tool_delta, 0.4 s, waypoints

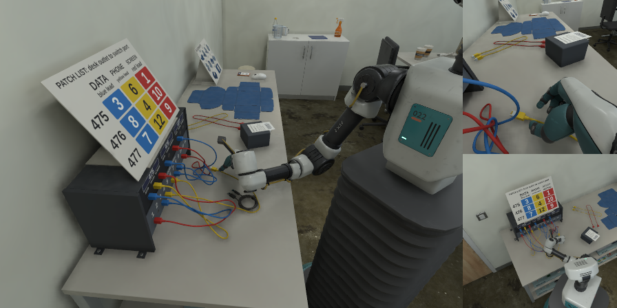R -33 643 817, -57 77 29, 45 0 89, 14, tips 15 26 124, 15 68 125, 6 43 74, -10 40 66, -22 39 59. Base. Camera 683, 0 58 81, 100 0 0

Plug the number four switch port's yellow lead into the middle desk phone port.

R514499544498500501494t500504499i500495499m500500500r500500500l500500500 B500500500
